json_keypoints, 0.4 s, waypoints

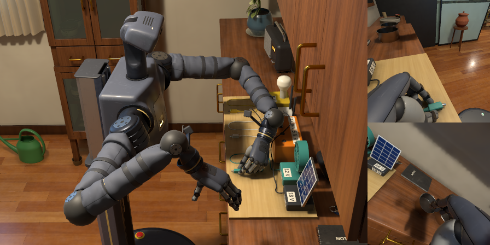R 369 -440 1129, 0 0 -100, 100 0 0, 96, tips 15 -12 123, 21 106 124, 4 106 125, -13 107 122, -28 104 102. L 414 -41 913, -57 -8 -82, -14 99 0, 4, tips 15 -32 125, 16 -59 126, 7 -44 74, -10 -40 66, -22 -39 59. Base. Camera 501 -1517 2130, -16 81 -56, 99 16 -4
{"right": {"points": [369.5, -440.3, 1249.1, 311.4, -440.2, 1129.1, 427.4, -440.3, 1129.0], "thumb": [14.9, -12.1, 123.1], "index": [21.1, 105.7, 124.2], "middle": [3.9, 106.3, 125.3], "ring": [-12.5, 106.7, 121.6], "little": [-28.1, 104.4, 102.2]}, "left": {"points": [482.1, -31.0, 1011.0, 412.4, -28.8, 912.6, 415.8, -52.3, 912.6], "thumb": [15.4, -32.4, 124.8], "index": [15.9, -58.6, 125.8], "middle": [6.6, -43.7, 73.7], "ring": [-10.2, -40.2, 65.9], "little": [-21.5, -39.5, 59.2]}, "base": [0.0, 0.0, 0.000]}

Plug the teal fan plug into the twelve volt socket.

{"right": {"points": [369.5, -440.5, 1249.1, 311.5, -440.4, 1129.1, 427.5, -440.4, 1129.1], "thumb": [14.9, -12.0, 123.1]}, "left": {"points": [481.4, -31.0, 1009.8, 412.1, -30.8, 911.4, 414.9, -50.6, 911.4], "thumb": [15.4, -38.2, 123.3], "index": [16.8, -53.8, 124.4], "middle": [6.6, -43.8, 69.0], "ring": [-10.1, -40.2, 61.1], "little": [-20.5, -39.5, 56.2]}, "base": [0.0, 0.0, -0.001]}
